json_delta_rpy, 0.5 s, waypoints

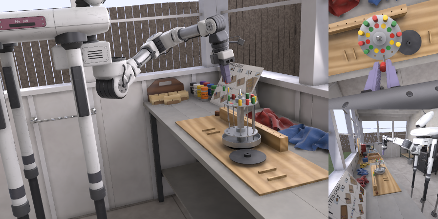R 691 -114 1146, 18 -1 -98, -1 -100 1, 13. Base. Camera 111 -1238 1376, 25 93 -26, 96 -28 -8

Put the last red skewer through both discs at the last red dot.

{"arm": {"position": {"x": 0.2, "y": 0.6, "z": -77.6}, "rotation": {"roll": -0.1, "pitch": 0.0, "yaw": 0.0}, "grip": 0.07}, "base": {"forward": -0.1, "left": -0.2, "turn_left": 0.0}}
